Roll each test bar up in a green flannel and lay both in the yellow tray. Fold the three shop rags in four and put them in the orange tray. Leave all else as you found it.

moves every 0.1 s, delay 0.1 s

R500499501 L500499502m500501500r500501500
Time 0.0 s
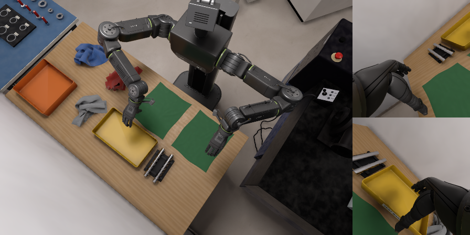C573 R449779332499600500445500416081t513490603i518589604m503590605r489590602l476588586e424721417 L546760296500600500555500584080t513510603i518411604m503410605r489410602l476412586e628733341

L494502499499504500500t500494501i500506501m500506500r500506500l500504502
L486507496498511500500t500489501i500511501m500512500r500512500l500509504
L478512493497516499500t500488501i500512501m500512500r500512500e489497490
L475514492496519499500t500488500i500511500m500512500r500512500l500505502e486498488
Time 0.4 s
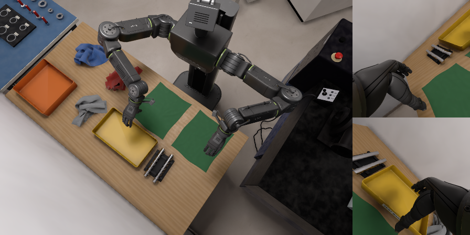C573 R449778332499600500445500416081t513490603i518589604m503590605r489590602l476588586e424721417 L542762294500600498563501578066t513501605i518422606m503421605r490421602l476420589e626732340

L474515491495520499500t500488500i500511500m500512500r500512500l501507502e485500487
R500500502 L474515491495520500500t500495500i500501500m500501500r500505500l501507502e484500487
L474515492496520500500t501482498i500509499m500505499r500505500l500509502
L473514492496520500500t500497500i500504500m500504500l500506501
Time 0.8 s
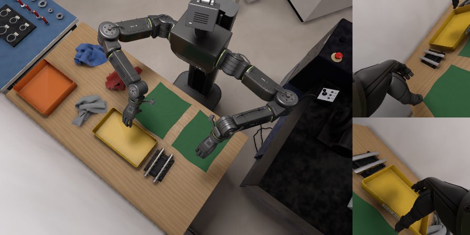C573 R449779332499600500445500416081t513490603i518589604m503590605r489590602l476588586e424721417 L533767290501600493580503560047t513489605i518430606m503429605r490430602l477428592e621731335

L473514492496520500500t500489499i500507500m500506500
L473515491496520500500t499505500i500499500m500502500
L474515491495520500500i500499500
L474515491495520500500
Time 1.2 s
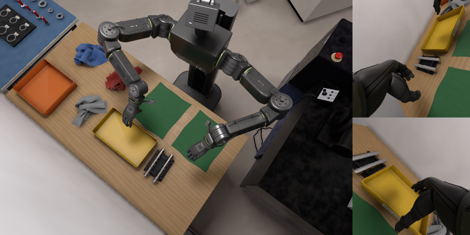C573 R449779332499600500445500416081t513490603i518589604m503590605r489590602l476588586e424721417 L524773287500599489592505539039t512485604i518434605m503434605r490433602l477431592e614730330

L474514491496520500500
L474514491496520500500
L474515491496520500500
L474515492495520500500
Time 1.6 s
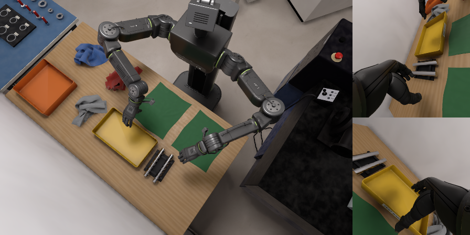C573 R449779332499600500445500416081t513490603i518589604m503590605r489590602l476588586e424721417 L515778283497599485599505516042t512488604i518433605m503433605r490433602l477431592e605732326

L474515491495520500500e470507487
L474514491496519500500
L474514491496519500500
L475515491496519500500
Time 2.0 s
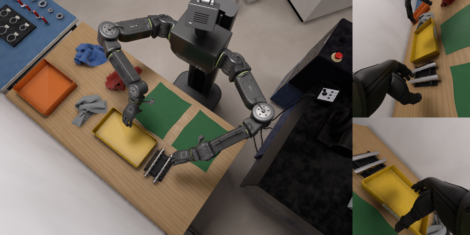C573 R449779332499600500445500416081t513490603i518589604m503590605r489590602l476588586e424721417 L506783279494598482600505492042t512488604i518433605m503433605r490433602l477431592e595735321

L475515491495520500500
L475515491495520499500
L474514491495520499500
L474514492496520499500
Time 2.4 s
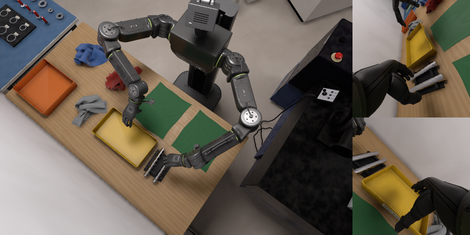C573 R449779332499600500445500416081t513490603i518589604m503590605r489590602l476588586e424721417 L497789275490597479595503468042t512488604i518433605m503433605r490433602l477431592e582741318

L474514491496519500500
L475515491496519500500
L479518493496515500500
L485522496497509500500
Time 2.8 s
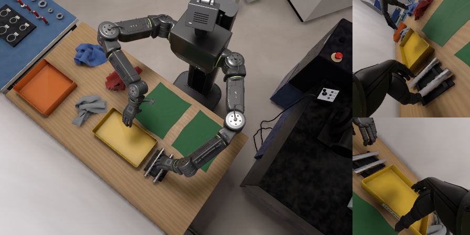C573 R449779332499600500445500416081t513490603i518589604m503590605r489590602l476588586e424721417 L489794272486596478586501449042t512488604i518433605m503433605r490433602l477431592e570745317

L490525497
L494527497
L496522498
R500499501
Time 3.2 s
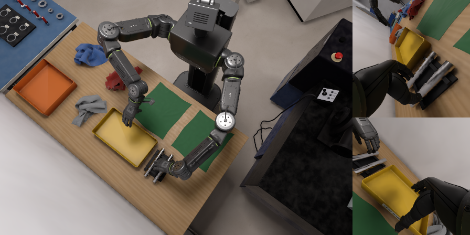C573 R449779332500600500445500416081t513490603i518589604m503590605r489590602l476588586e424721417 L485804270485596477583500444042t512488604i518433605m503433605r490433602l477431592e559753319

hold
hold
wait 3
L501498503
hold
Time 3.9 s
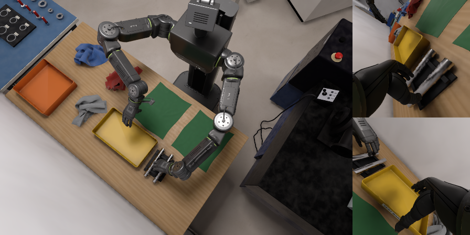C573 R449778332500600500445500416081t513490603i518589604m503590605r489590602l476588586e424721417 L485805270485596477583500445042t512488604i518433605m503433605r490433602l477431592e559753319

hold
L501499502
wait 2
L501506502e494501501
L501514502e492504501
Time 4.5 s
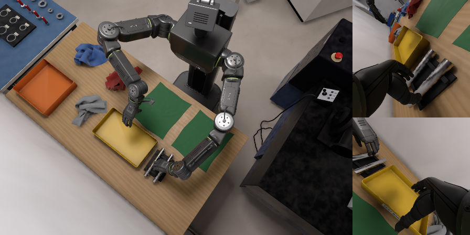C573 R449779332500600500445500416081t513490603i518589604m503590605r489590602l476588586e424721417 L485804270485596477583500445042t512488604i518433605m503433605r490433602l477431592e559753319

L501519502e492509502
L501521502
L501520502
L501519502
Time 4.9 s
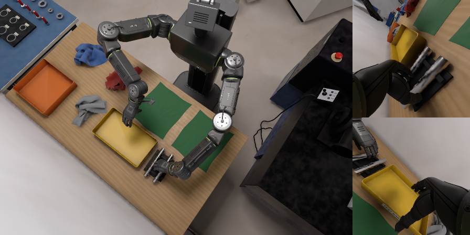C573 R449779332500600500445500416081t513490603i518589604m503590605r489590602l476588586e424721417 L485810270485596477583500445042t512488604i518433605m503433605r490433602l477431592e558755319

L501513502
hold
hold
hold
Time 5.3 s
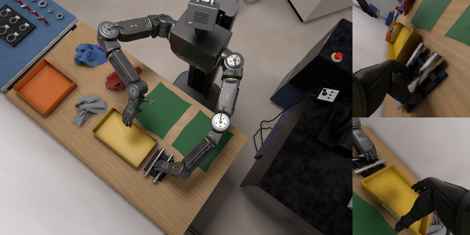C573 R449778332500600500445500416081t513490603i518589604m503590605r489590602l476588586e424721417 L485816270485596477583500445042t512488604i518433605m503433605r490433602l477431592e557758320

hold
Lt500495501i500505500m500504501r500505500l500504500
hold
Lt500495500i500505500m500505500r500505500l500504500
Lt500495500i500506500m500506500r500505500l500504500
Lt500495500i500506500m500506500r500505500l500504500
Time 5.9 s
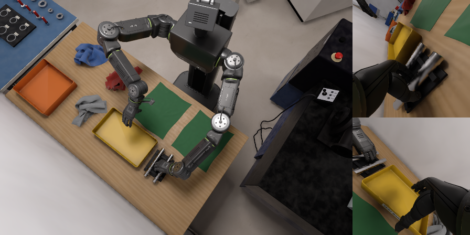C573 R449779332500600500445500416081t513490603i518589604m503590605r489590602l476588586e424721417 L485816270485596477583500445033t512483605i518438605m503437606r490437602l477435592e557758320

Li500506500m500505500r500505500l500504500
Lt500495500i500506500m500506500r500505500l500504500
Lt500500499i500506500m500506500r500505500l500505500
Lt500499500i500502500m500501500r500506500l500505500
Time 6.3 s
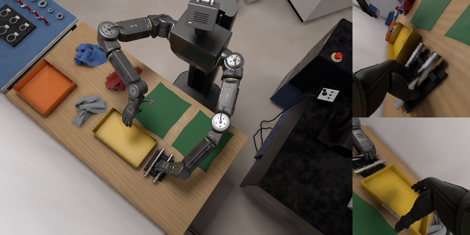C573 R449779332500600500445500416081t513490603i518589604m503590605r489590602l476588586e424721417 L485816270485596477583500445022t512479605i518445606m503444606r490444602l477441592e557758320

Lt502484495i500508497m500504497r500506500l500508500
Lt503469488i499514494m500507496r500504499
Lt505460480i499520491m500510495r501506498
Lt505462481r501508497
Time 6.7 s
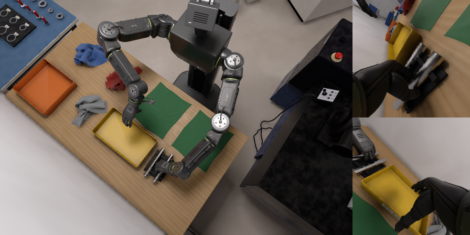C573 R449779332500600500445500416081t513490603i518589604m503590605r489590602l476588586e424721417 L485816270485596477583500445019t513478604i518447605m503446605r489447603l477448592e557758320

Lm501511496r501507497
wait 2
Lr500506498
L501498502
L501494502
L501489502
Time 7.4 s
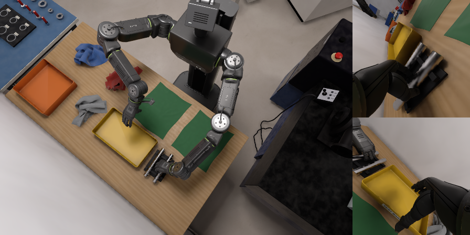C573 R449779332500600500445500416081t513490603i518589604m503590605r489590602l476588586e424721417 L485816270484596477583500444018t513477604i518447605m504446605r489447602l477450592e557758320

L501484502
L501481502
L503476504
L505472505t502464482i498522491
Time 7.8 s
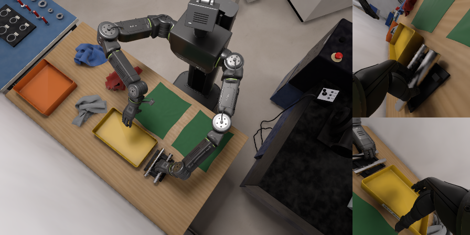C573 R449779332500600500445500416081t513490603i518589604m503590605r489590602l476588586e424721417 L485812270485596477583500445018t515476604i518446605m504446605r489448602l477450592e559756319

L506471506
L506473507
L504480506
Lt500465482i498523490
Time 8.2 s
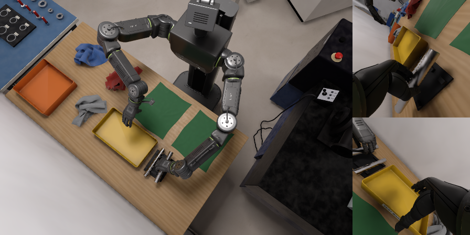C573 R449779332500600500445500416081t513490603i518589604m503590605r489590602l476588586e424721417 L486804271485596477583500445018t515476604i518446606m504446605r489449602l477450592e563752318

hold
hold
L501497502
hold
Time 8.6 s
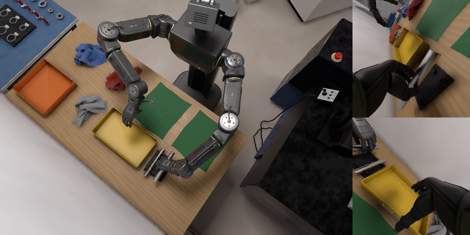C573 R449779332500600500445500416081t513490603i518589604m503590605r489590602l476588586e424721417 L487802272485596477583500445017t514476604i524448605m504445606r489448602l477450592e565751318

L504497505500497499500e504494499
L510497509500492499500
L516497513499486498500
L520497516499484498500m500513494r501506498
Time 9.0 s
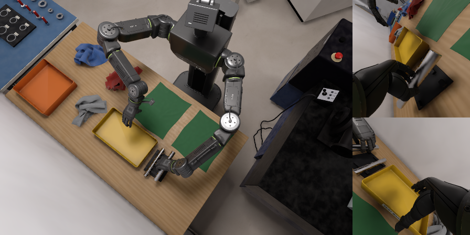C573 R449779332500600500445500416081t513490603i518589604m503590605r489590602l476588586e424721417 L488802272486596476585499448017t513476604i524448605m504445606r489447602l477450592e567749318

L521497518500483498500
L520498518500483499500i492522489
L519498517500483499500
L519498517500483498500e521480504
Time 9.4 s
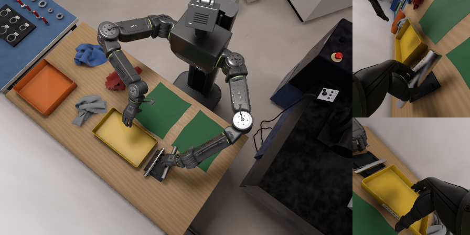C573 R449778332500600500445500416081t513490603i518589604m503590605r489590602l476588586e424721417 L495802277494596473594497466017t513477604i524448605m505445606r489447602l477450592e580744318

L519498517500483498500e518478505
L519498517500483498500e516481505
L520498517500483498500e517487505
L519498517500483498500e518493505
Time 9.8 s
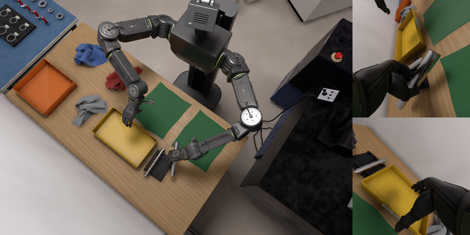C573 R449779332500600500445500416081t513490603i518589604m503590605r489590602l476588586e424721417 L503803283502596472599494489017t513476604i522447605m504445606r489448602l477450592e590736320

L519498517499483498500e517499504
L519498516499483498500
L519498516499483498500
L519498516500483498500
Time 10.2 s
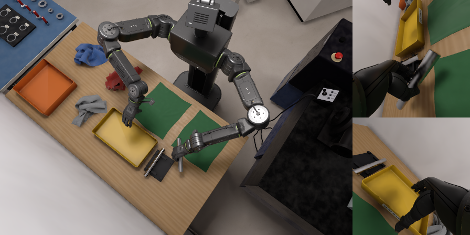C573 R449779332500600500445500416081t513490603i518589604m503590605r489590602l476588586e424721417 L510803288510596472599492509017t513476604i521447605m504445606r489448602l477450592e597735322

L518498516500482498500
L518497516500482498500
L518498516499483498500t503465483i495524489r502506498
L519498516499483498500
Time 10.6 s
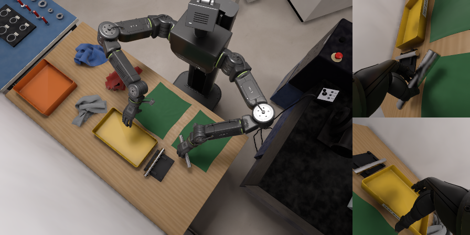C573 R449779332500600500445500416081t513490603i518589604m503590605r489590602l476588586e424721417 L516803293517595475596490528017t513476604i521447605m504445606r489448602l477450592e600735323

L519498516499483498500
L519498516500483498500i498523489r500504499
L519499516500483498500
L518499516500483497500
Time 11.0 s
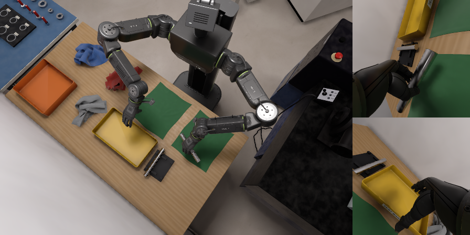C573 R449779332500600500445500416081t513490603i518589604m503590605r489590602l476588586e424721417 L524804298524595478586489549017t514476604i516446606m504446605r491450601l477450592e605736325

L519499516500482497500i502522491
L519498516500482497500e501498501
L519498515499483497500e501498501
L519498515499483497500e500497501
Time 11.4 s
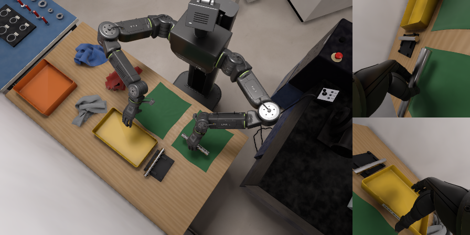C573 R449779332500600500445500416081t513490603i518589604m503590605r489590602l476588586e424721417 L530804303530594483575487564017t515476604i514446605m504447605r490451601l477450592e607736325

L520500517500486498500e503501502
L521503520t500465483e512504505
L523506522e517507508
L524507523500499499500e518510509
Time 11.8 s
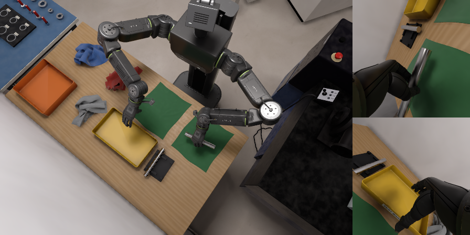C573 R449778332500600500445500416081t513490603i518589604m503590605r489590602l476588586e424721417 L537805308534593488563487576017t515476604i514446605m504447605r490451601l477450592e609737326

L524507522e521511510
L524507523t499465483i503523490e522512512
L521510521e518512511
L515515518e510509506
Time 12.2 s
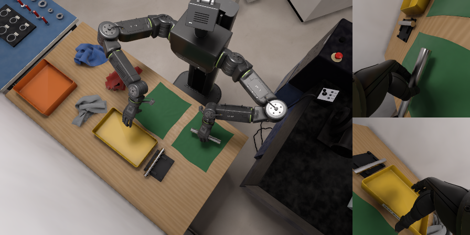C573 R449779332500600500445500416081t513490603i518589604m503590605r489590602l476588586e424721417 L546809316534593488563486577017t515476604i515446606m504447605r490451601l477450592e619742331

L509514512
L504509507
Lt499465483
hold
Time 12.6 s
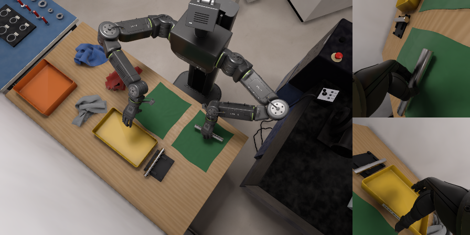C573 R449779332500600500445500416081t513490603i518589604m503590605r489590602l476588586e424721417 L549814320535593488563486577017t513476604i516446606m504446605r490450601l477450592e620744332

L499497502
hold
hold
hold
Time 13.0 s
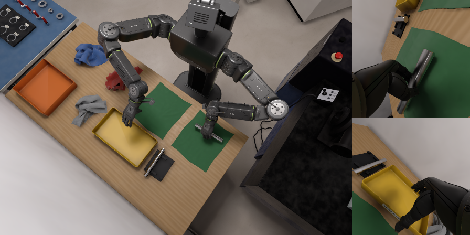C573 R449779332500600500445500416081t513490603i518589604m503590605r489590602l476588586e424721417 L549814320535593489563486577017t512476604i516446605m504446605r490449602l477450592e620744332

hold
L498497501
hold
hold
hold
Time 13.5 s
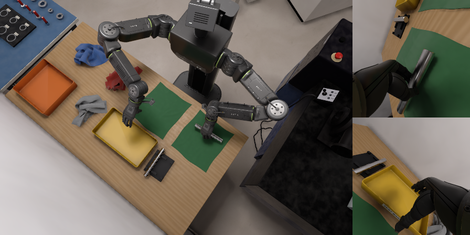C573 R449779332500600500445500416081t513490603i518589604m503590605r489590602l476588586e424721417 L549814320535593489563486577017t512476604i516446605m504446605r490449602l477450592e619744332

L500498502
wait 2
L499498502500503500500
L499499502500506500500
L499500502500508500500
L499501502500508500500
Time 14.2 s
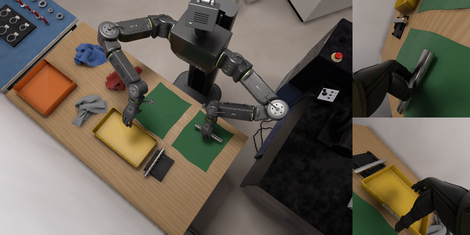C573 R449779332500600500445500416081t513490603i518589604m503590605r489590602l476588586e424721417 L549814320534593487566486574017t512476604i516446605m504446605r490449602l477450592e621744332

L499502502e502506502
L499503502500503500500e502508501
L499503501e501506500
L500503501e498502499
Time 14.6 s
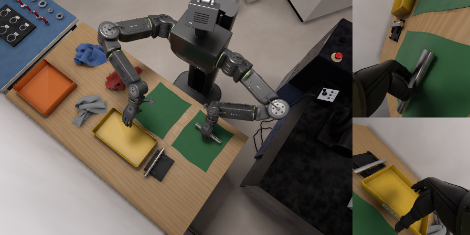C573 R449779332500600500445500416081t513490603i518589604m503590605r489590602l476588586e424721417 L549816320533593486570486570017t512476604i516446605m504446605r490449602l477450592e622747333

L500502501
hold
hold
Lt506461480i501524490m500513495r500504499l500502500
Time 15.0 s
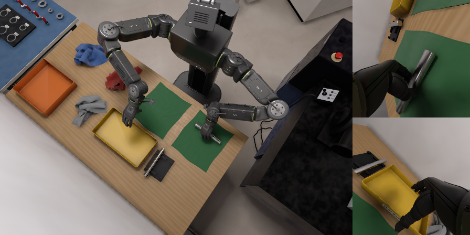C573 R449779332500600500445500416081t513490603i518589604m503590605r489590602l476588586e424721417 L549817320533593485570486569017t512476604i516446605m504446605r490449602l477450592e622747333

hold
hold
L499497502t504462481i501524491l500502500
L500498502t501469486i502520492m500509496r500499500l500498500
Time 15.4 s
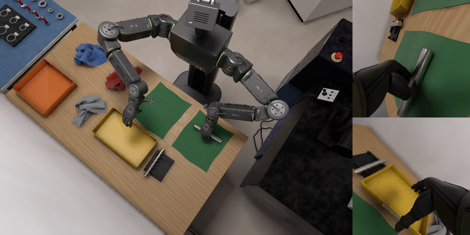C573 R449779332500600500445500416081t513490603i518589604m503590605r489590602l476588586e424721417 L549817320533593485570486569017t515475604i515445606m503446606r490450601l477452592e622747333

Lt498491497i501505498m500498499r500495500l499489501
L500499501t497509500i499491499m500491499r499484501l499482500
Lt497513500i500489499m500490499l500483500
Lt497515500i499488499m500489500r500489500
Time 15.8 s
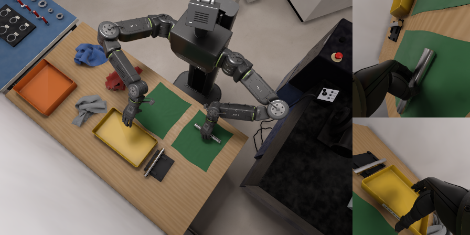C573 R449778332500600500445500416081t513490603i518589604m503590605r489590602l476588586e424721417 L549817320533593485570486570025t514478604i518441606m503440605r490440602l476439593e622747333

L500499501t499509500i500494500m500494500l501495499
Lt500502500i499499500m500498500
Li500501500r500499500
hold
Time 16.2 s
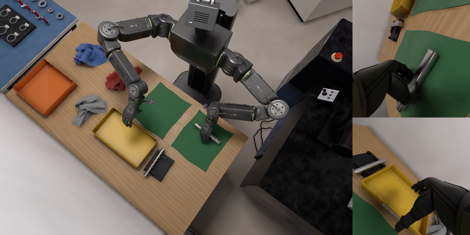C573 R449779332500600500445500416081t513490603i518589604m503590605r489590602l476588586e424721417 L549817320533593485570486570044t512489604i518432605m503433605r490433602l477431592e622747333

hold
L499492501
L499485500
L498480498
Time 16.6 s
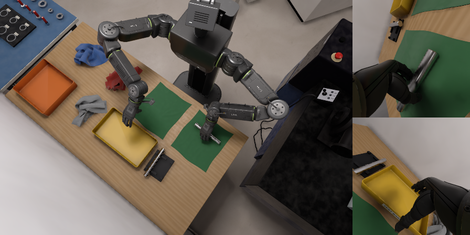C573 R449779332500600500445500416081t513490603i518589604m503590605r489590602l476588586e424721417 L549815320533593485570486570042t513488604i518433605m503433605r490433602l477431592e622746333

L497479497
L494477495
L490475492
L486474489
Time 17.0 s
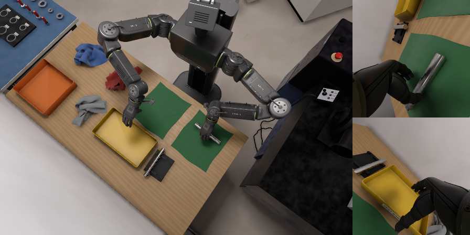C573 R449778332500600500445500416081t513490603i518589604m503590605r489590602l476588586e424721417 L547808318533593485570486570042t513488604i518433605m503433605r490433602l477431592e622744333

L485475488
L489483491
hold
hold
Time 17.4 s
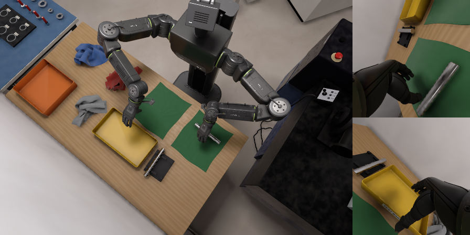C573 R449779332500600500445500416081t513490603i518589604m503590605r489590602l476588586e424721417 L543801314533593485570486569042t513488604i518433605m503433605r490433602l477431592e619741331

L500498501
hold
hold
L489499496500507501500t500497500i500501500r500501500l500502500
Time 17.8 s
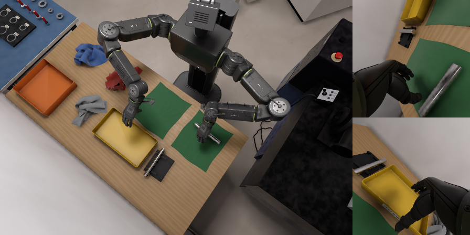C573 R449778332500600500445500416081t513490603i518589604m503590605r489590602l476588586e424721417 L543800314533593485570486570042t513488604i518433605m503433605r490433602l477431592e619741331

L478499490500514501500t500492499i500504500m500502500e487493493
L469499486500519502500t500497500i500501500m500501500e484490491
L467498484500520503500t500492499i500504500m500503500r500501500
L467497484501520503500t500503500i500499500m500501500
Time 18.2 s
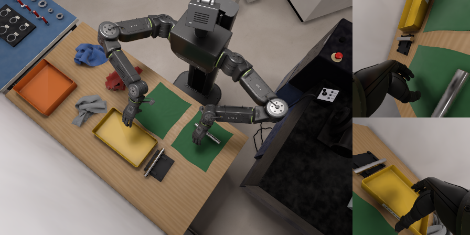C573 R449779332500600500445500416081t513490603i518589604m503590605r489590602l476588586e424722417 L534801309529594480582487555035t513483604i518436605m503434605r490434602l477433592e614738329

L467497484501520503500
L467497484500521503500
L466497484500521503500
L466498484500521504500
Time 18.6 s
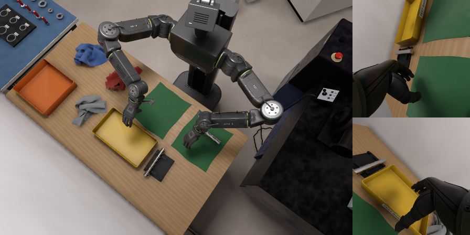C573 R449778332499600500445500416081t513490603i518589604m503590605r489590602l476588586e424722417 L522800303521595475594488533038t513486604i518435605m503435605r490434602l476433592e607736326

L467498484501520504500
L467498484501520504500
L467497484500521503500e473496491
L466497484500521503500
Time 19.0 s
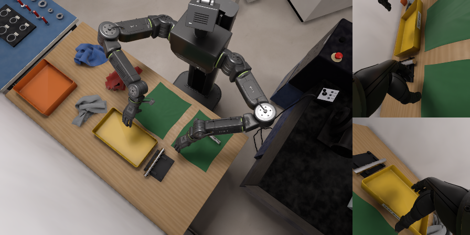C573 R449778332499600500445500416081t513490603i518589604m503590605r489590602l476588586e424721417 L510800297511596473599491509038t513486604i518435605m503435605r490434602l476433592e599736322

L466497484500521503500
L467498484500520504500
L467498484500520504500
L467498484501520504500
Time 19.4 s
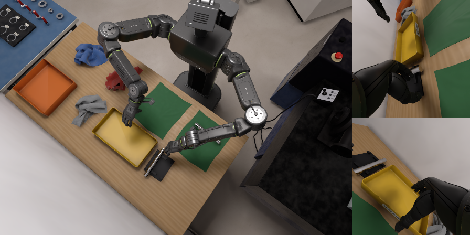C573 R449779332499600500445500416081t513490603i518589604m503590605r489590602l476588586e424721417 L498799291501596472599494484038t513486604i518435605m503435605r490434602l476433592e589738319

L467497483501521503500
L467497483500521503500
L467498483500521503500
L467498484500520503500
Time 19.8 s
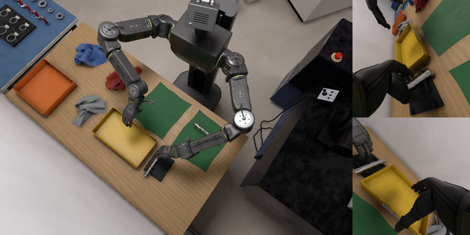C573 R449779332499600500445500416081t513490603i518589604m503590605r489590602l476588586e424721417 L488798286493596474593497463038t513486604i518435605m503435605r490434602l476433592e580743318

L468500485500519503500
L473507488500513502500
L479516491
L484522493499502501500
